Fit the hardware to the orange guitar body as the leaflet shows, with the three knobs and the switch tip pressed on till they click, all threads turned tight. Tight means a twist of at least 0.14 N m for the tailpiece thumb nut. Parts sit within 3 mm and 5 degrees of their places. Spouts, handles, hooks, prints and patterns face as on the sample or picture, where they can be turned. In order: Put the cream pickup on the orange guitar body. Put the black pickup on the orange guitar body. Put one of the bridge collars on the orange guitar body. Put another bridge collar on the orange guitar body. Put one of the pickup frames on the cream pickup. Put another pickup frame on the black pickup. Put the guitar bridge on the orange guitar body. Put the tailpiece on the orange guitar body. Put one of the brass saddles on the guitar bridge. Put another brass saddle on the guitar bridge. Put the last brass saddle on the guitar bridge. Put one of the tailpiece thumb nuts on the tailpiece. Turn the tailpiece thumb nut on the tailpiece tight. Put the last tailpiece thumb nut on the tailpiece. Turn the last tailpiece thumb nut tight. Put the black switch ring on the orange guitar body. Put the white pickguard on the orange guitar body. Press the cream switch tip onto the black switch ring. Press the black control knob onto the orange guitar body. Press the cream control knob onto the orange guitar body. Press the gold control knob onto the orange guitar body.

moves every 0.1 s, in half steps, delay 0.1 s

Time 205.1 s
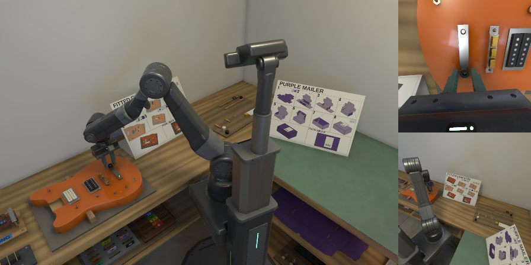C536 R389735511501600500435501424028e459619491

R501498501500430500500
R500498500500458500500
hold
hold
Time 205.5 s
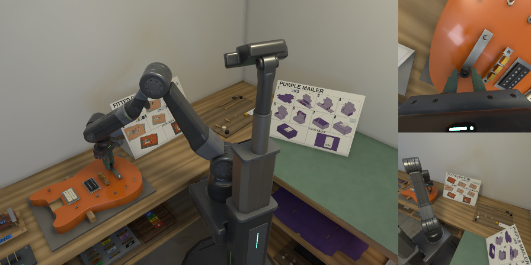C536 R389735512501600500474500403028e459619491

R503498500500500500472
hold
hold
hold
hold
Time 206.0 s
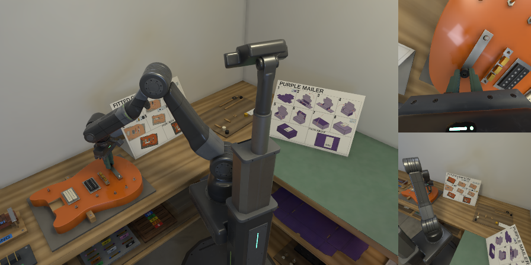C536 R389735511501600500474500403019e459619491

hold
R503500500501502501500
R503500500501520501500
R503500500500544500500
R503500500500574500500
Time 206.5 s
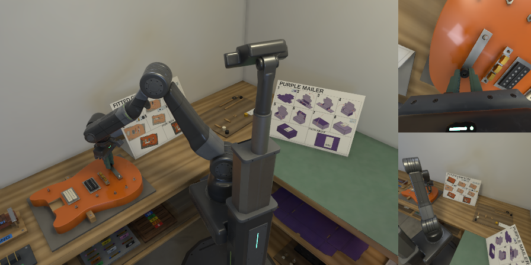C536 R389735511500600500468500405018e459619491

R503500500500596500500
R503500500500606500500
R503500500500610500500
R503500500500610500500
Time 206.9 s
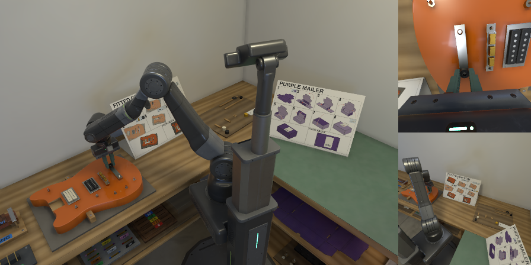C536 R389735512500600500416500445018e459619491

R501500499500610500500
R501500499500610500500
R501500499500610500500
R500500500500610500500
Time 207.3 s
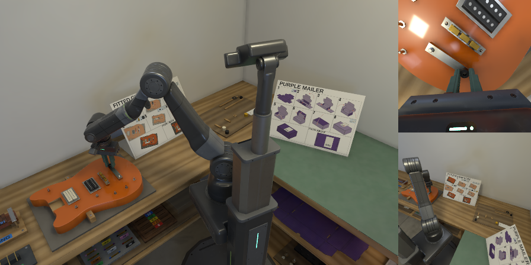C536 R390735512500600500403500525018e459619491

R500500500500610500500
R500498500500610500500
R500498500500610500500
R500500500500610500500
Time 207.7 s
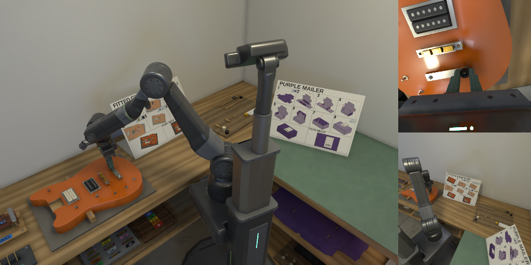C536 R390735511500600500453500588018e459619491

R500500500500612500500
R500500500500612500500
R499500501500610500500
R499500501501610501500
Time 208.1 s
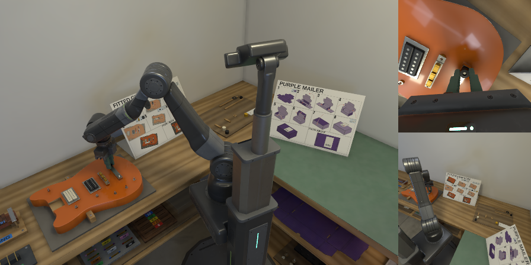C536 R390735511501600500535500594018e459619491

R500498503501610501500
R500498503501610501500
R500498503501610501500
R500498503500610500500
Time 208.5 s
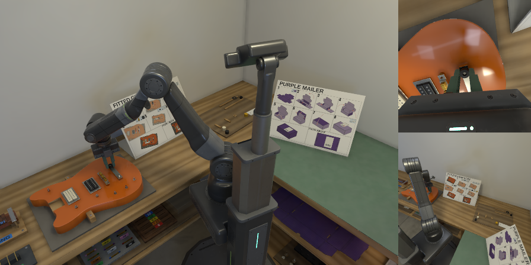C536 R390735511500600500593500537018e459619491

R501500501500610500500
R501500501501610501500
R501500501503610500500
R501498501501610499500
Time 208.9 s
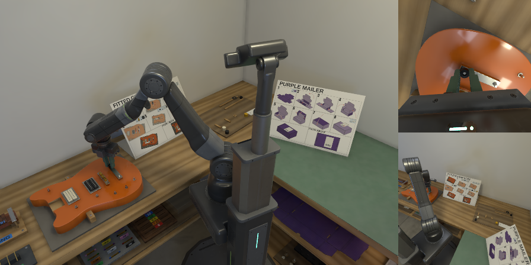C536 R389735511500600500590500457018e459619491

R501498501500608500500
R501498501500592500500
R501498501500572500500
R501498501501542501500
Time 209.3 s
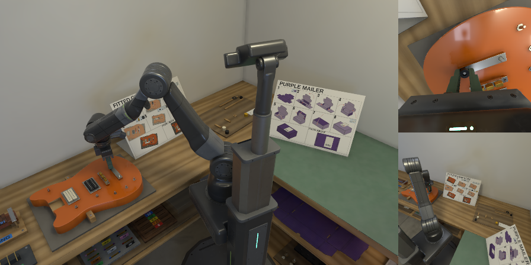C536 R389735511500600500534500406018e459619491

hold
R501498501500502500500
hold
R501498501500500500510
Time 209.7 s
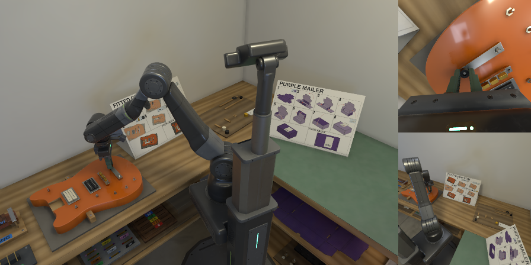C536 R389735511500600500515500401018e459619491

hold
hold
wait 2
R503500500
R503500500500498500500
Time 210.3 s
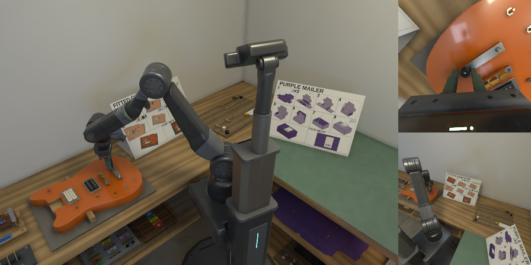C536 R389735512500600500515500401028e459619491

R503498500500480500500
R503498500500456500500
R503498500500428500500
R501500499500404500500
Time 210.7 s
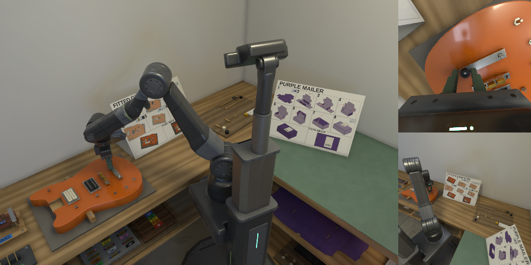C536 R389735512501600500538500408028e459619491

R501500499499394501500
R503498500499390501500
R503498500500390500500
R503498500500390500500
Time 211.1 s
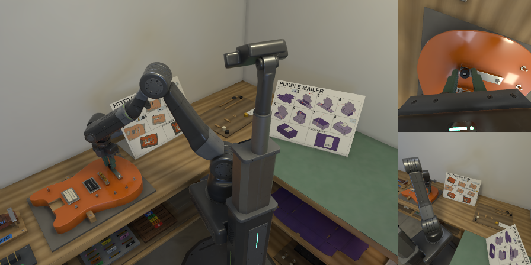C536 R389735512500600500593500463028e459619491

R503498500500390500500
R501498501500390500500
R500500500500390500500
R501500499500390500500
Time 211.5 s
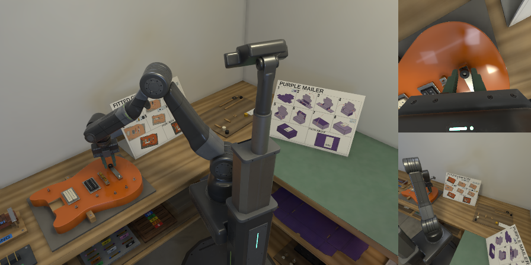C536 R389735512500600500590500544028e459619491

R503498500500390500500
R503498500500390500500
R503498500500390500500
R503498500500390500500
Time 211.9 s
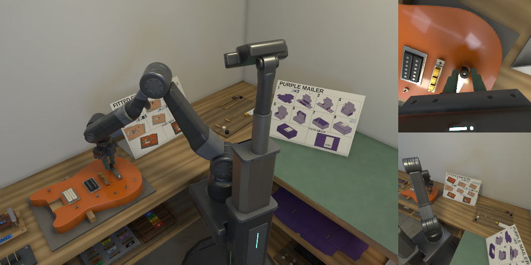C536 R389735511500600500528500596028e459619491

R501498501500390500500
R501500501500390500500
R501500499500390500500
R501498499500390500500
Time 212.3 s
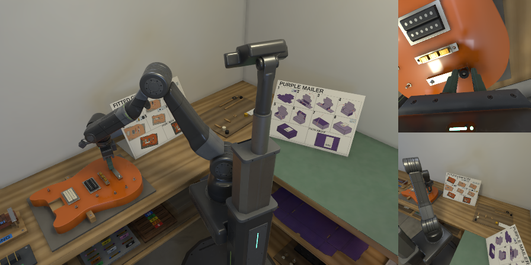C536 R389735512500600500447500585028e459619491

R503498500500390500500
R503498500500390500500
R503498500500390500500
R501498501500390500500
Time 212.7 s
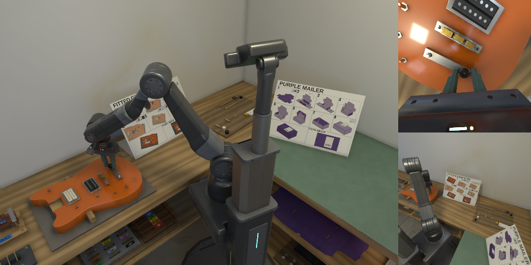C536 R390735511500600500402500518028e459619491

R501500501500390500500
R503500500500390500500
R501498499500390500500
R501498499500392500500
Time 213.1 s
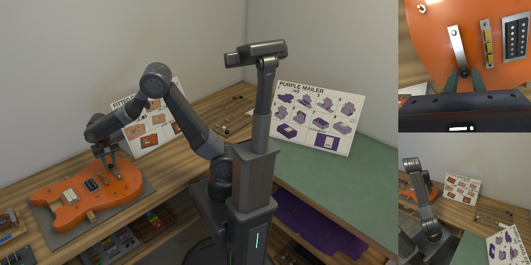C536 R390735512500600500420500439028e459619491

R503498500500408500500
R503498500500430500500
R501498501499458501500
hold
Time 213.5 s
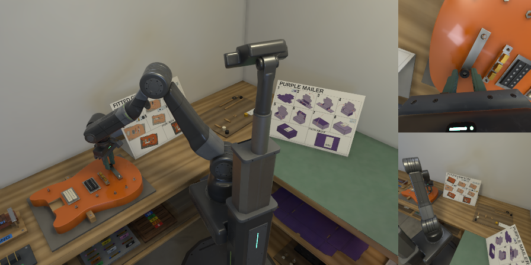C536 R389735511500600500471500404028e459619491

R503500500500498500500
R501500499500500500472
hold
R503498500
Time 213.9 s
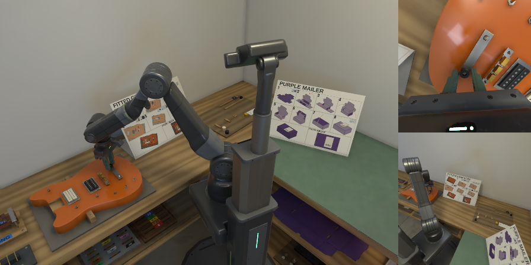C536 R389735511500600500474500403027e459619491

hold
R503498500500502500500
R503498500500522500500
R503498500500546500500
R503498500500572500500
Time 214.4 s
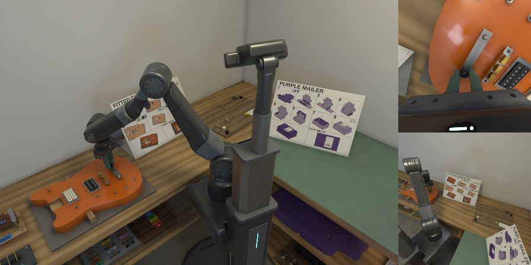C536 R389735511500600500467500405020e459619491

R503498500500596500500
R503498500500608500500
R503498500500610500500
R503498500500610500500
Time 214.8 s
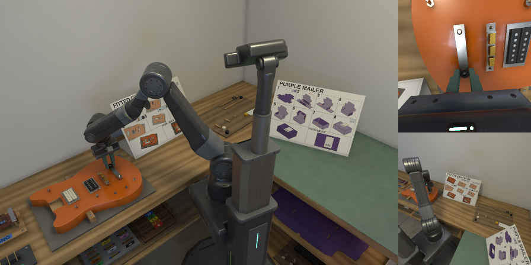C536 R389735512500600500416500446020e459619491

R501498499500610500500
R501498499500610500500
R501498499500610500500
R501498499500610500500
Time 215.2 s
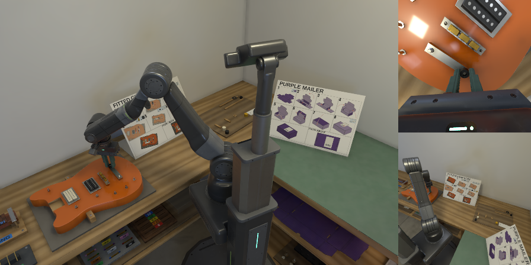C536 R390735512500600500403500526020e459619491

R500498500500610500500
R500498500500610500500
R500498500500610500500
R500498500500610500500
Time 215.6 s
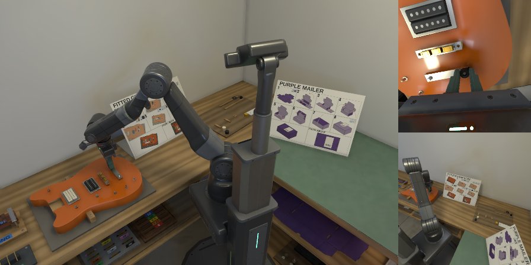C536 R390735511500600500454500589020e459619491

R500498500500610500500
R500498500500610500500
R499498501500610500500
R499498501501610501500
